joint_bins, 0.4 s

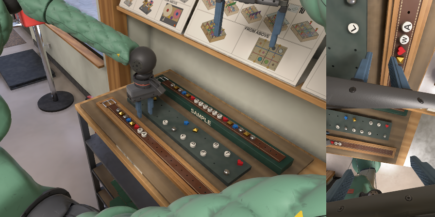R joints 4 133 29 106 142 -101 32, 509 -389 460, 0 0 -100, 0 -100 0, 110. L joints 125 21 -111 116 -63 70 -38, 590 -74 79, 0 0 -100, -84 53 0, 33. Torso joints 489. Camera -80 -501 683, 71 37 -59, 47 -88 1

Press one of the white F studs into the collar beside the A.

128 128 128 128 128 128 128 255 119 139 124 106 123 139 75 76 129
